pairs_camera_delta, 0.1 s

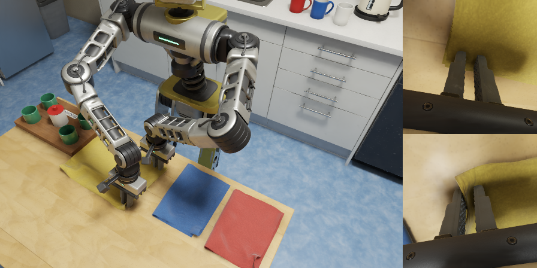R -240 218 999, -16 76 63, -86 -42 29, 12. L -153 110 1100, -8 66 75, -85 -43 29, 12. Base. Camera 1691, 1 -69 -72

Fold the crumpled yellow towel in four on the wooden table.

R: position x=-5 y=+1 z=+4 rotation rx=+0.1 ry=+0.0 rz=+0.1 grip=-5 | L: position x=-3 y=+0 z=+1 grip=-4 | base forward=+0 left=+0 turn_left=+0.0
